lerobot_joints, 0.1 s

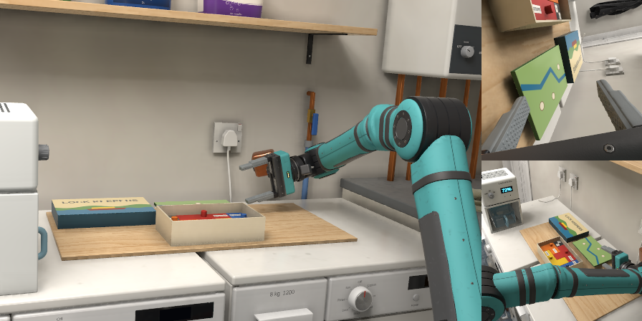R joints 25 25 86 72 93 -24, 863 -139 92, 26 93 -26, 6 26 96, 80. Base. Camera -343 864 428, 77 -62 -17, -62 -78 6
{"j1.pos": 24.9, "j2.pos": 24.7, "j3.pos": 86.4, "j4.pos": 72.3, "j5.pos": 93.0, "j6.pos": -23.9, "grip.pos": 73, "forward.pos": 0.0, "left.pos": 0.0, "turn_left.pos": 0.0}

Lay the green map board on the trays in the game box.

{"j1.pos": 25.4, "j2.pos": 26.0, "j3.pos": 87.6, "j4.pos": 75.2, "j5.pos": 93.2, "j6.pos": -25.4, "grip.pos": 73, "forward.pos": 0.0, "left.pos": 0.0, "turn_left.pos": 0.0}
